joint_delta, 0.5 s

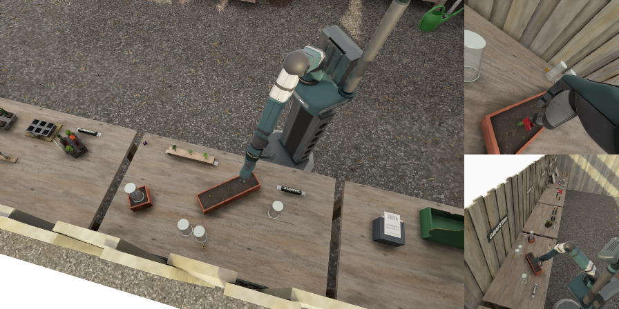R joints -29 49 103 -9 0, 572 302 141, 0 0 -100, 87 49 0, 10, tips 15 29 124, 16 64 126, 6 44 74. Torso joints 818. Base. Camera 882 704 1376, -22 -40 -89, -89 45 2

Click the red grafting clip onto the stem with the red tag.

R501487537476500490t500509500i501490499m500500500 B500500500
